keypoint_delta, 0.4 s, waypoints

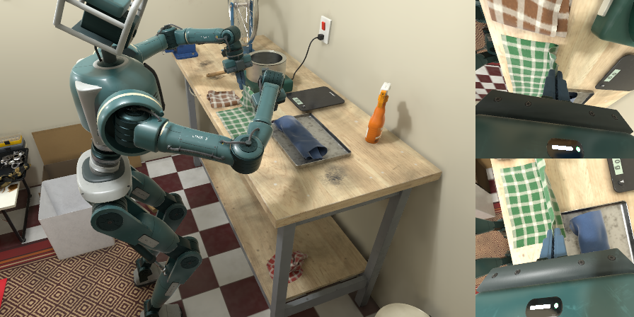R 94 657 1138, -5 84 54, 93 -15 33, 2. L 13 659 1351, 21 97 -15, 93 -15 34, 2. Base. Camera 1647, -1 61 79, 100 1 0

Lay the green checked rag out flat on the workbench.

R405554466553492517557476519 L398554462563472524558488523
